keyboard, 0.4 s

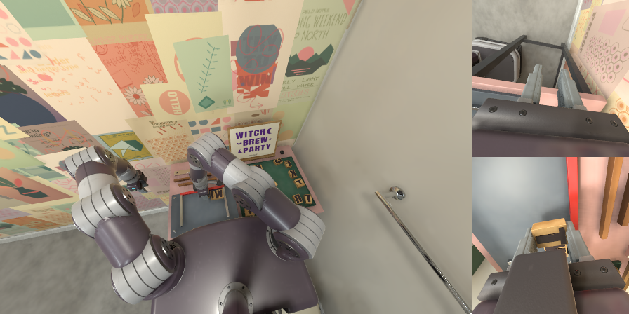R -165 830 341, 0 100 0, -20 0 98, 49. L -505 814 364, 0 100 0, -21 0 98, 28. Base. Head -12 54. Camera 899, 0 81 58, 100 0 0

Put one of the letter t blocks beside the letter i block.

R> f8 s1 x10
